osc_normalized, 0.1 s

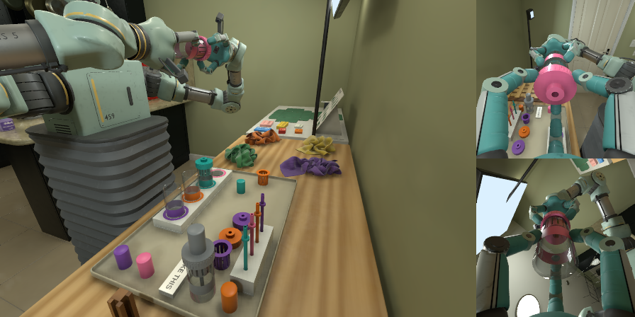R 400 -28 474, 0 100 1, -96 0 -29, 44, tips 0 -30 146, 26 15 146, -26 15 146. L 399 50 474, 0 -100 0, -83 0 56, 53, tips 0 34 145, 30 -18 146, -30 -17 146. Base. Camera 739 -537 431, -35 85 -39, 93 37 -2

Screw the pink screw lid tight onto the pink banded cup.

[0.000, 0.000, 0.000, 0.000, 0.300, -0.001, 0.59, 0.000, 0.000, 0.000, 0.000, 0.000, 0.000, 0.000, 0.000, 0.000, 0.000, 0.000, 0.000, -0.002, -0.251, -0.001, 0.46, 0.000, 0.000, 0.000, 0.000, 0.000, 0.000, 0.000, 0.000, 0.000, 0.000, 0.000, 0.000]
